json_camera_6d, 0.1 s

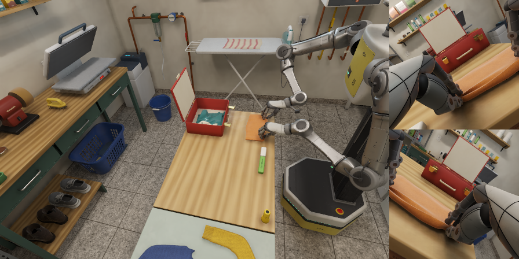R 460 -81 1366, -36 67 65, -91 -39 -10, 3, tips 16 37 135, 27 55 136, 6 58 137, -11 52 132. L 409 32 1249, -31 52 80, 87 50 1, 2, tips 16 -37 134, 25 -54 136, 7 -58 136, -11 -51 131. Base. Camera 934, -10 -73 -67
{"right": {"position": [0.460, -0.081, 1.366], "rotation": [-0.185, 0.632, -0.753, -0.914, -0.392, -0.104], "gripper": 0.003, "thumb": [0.016, 0.037, 0.135], "index": [0.027, 0.055, 0.136], "middle": [0.006, 0.058, 0.137], "ring": [-0.011, 0.052, 0.132]}, "left": {"position": [0.409, 0.032, 1.249], "rotation": [0.395, -0.693, 0.603, 0.866, 0.499, 0.006], "gripper": 0.002, "thumb": [0.016, -0.037, 0.134], "index": [0.025, -0.054, 0.136], "middle": [0.007, -0.058, 0.136], "ring": [-0.011, -0.051, 0.131]}, "base": [0.000, 0.000, 0.000]}

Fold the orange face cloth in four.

{"right": {"position": [0.460, -0.082, 1.366], "rotation": [-0.185, 0.632, -0.753, -0.914, -0.392, -0.104], "gripper": 0.000, "thumb": [0.018, 0.051, 0.130], "index": [0.023, 0.047, 0.133], "middle": [0.006, 0.054, 0.134], "ring": [-0.012, 0.056, 0.132]}, "left": {"position": [0.409, 0.032, 1.249], "rotation": [0.396, -0.693, 0.603, 0.866, 0.500, 0.006], "gripper": 0.000, "thumb": [0.018, -0.052, 0.129], "index": [0.023, -0.046, 0.132], "middle": [0.006, -0.054, 0.133], "ring": [-0.011, -0.055, 0.132]}, "base": [0.000, 0.000, 0.000]}
